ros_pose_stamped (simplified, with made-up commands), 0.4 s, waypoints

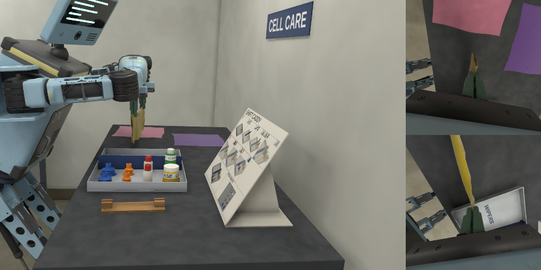R 390 90 179, 2 -1 -100, 100 -7 3, 2. L 407 298 181, 2 0 -100, 100 -7 2, 2. Base. Camera 571 -1493 462, 7 97 -22, 100 -6 5
right_pose: {position: {x: 0.3898, y: 0.0898, z: 0.1790}, orientation: {x: 0.731, y: 0.682, z: 0.007, w: 0.011}}
right_gripper: {position: 0.0023}
left_pose: {position: {x: 0.4073, y: 0.2984, z: 0.1807}, orientation: {x: 0.733, y: 0.681, z: 0.005, w: 0.007}}
left_gripper: {position: 0.0024}
base: {forward: 0.0000, left: 0.0000, turn_left: 0.000}

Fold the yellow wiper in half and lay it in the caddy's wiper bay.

right_pose: {position: {x: 0.3767, y: 0.0543, z: 0.1782}, orientation: {x: 0.787, y: 0.616, z: 0.016, w: 0.022}}
right_gripper: {position: 0.0031}
left_pose: {position: {x: 0.4301, y: 0.2577, z: 0.1789}, orientation: {x: 0.791, y: 0.612, z: 0.014, w: 0.020}}
left_gripper: {position: 0.0031}
base: {forward: 0.0000, left: -0.0002, turn_left: 0.000}
